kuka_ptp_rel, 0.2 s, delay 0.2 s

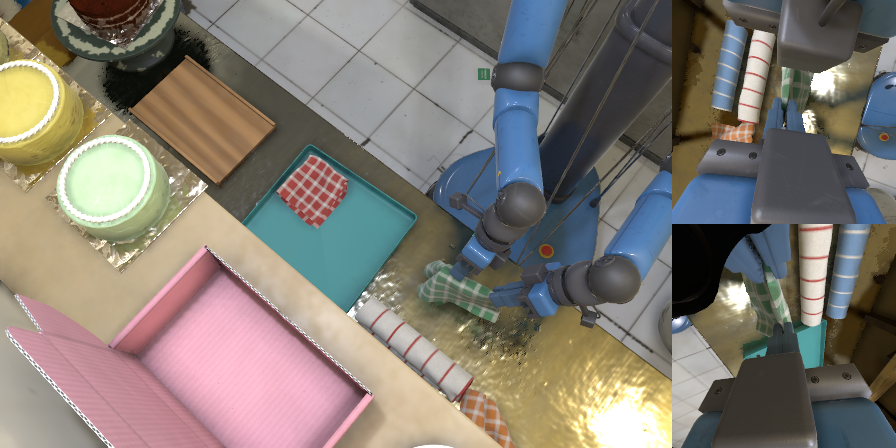R joints -34 17 97 -16 -96 -65, 540 20 997, 41 -6 -91, 91 10 40, 3. L joints 0 3 111 30 -87 -86, 529 107 1001, 40 -49 -77, -91 -10 -41, 9. Torso joints 776. Base. Camera 863 78 2078, -20 -26 -94, -69 73 -5

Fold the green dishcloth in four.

R: PTP_REL {A1 0.37, A2 -0.30, A3 0.47, A4 0.26, A5 0.02, A6 -0.28}
R: GRIP(4.1)
L: PTP_REL {A1 -0.55, A2 0.02, A3 0.12, A4 -0.41, A5 0.10, A6 0.43}
L: GRIP(5.1)
SET_base({forward 0.0, left -6.5, turn_left -0.01})
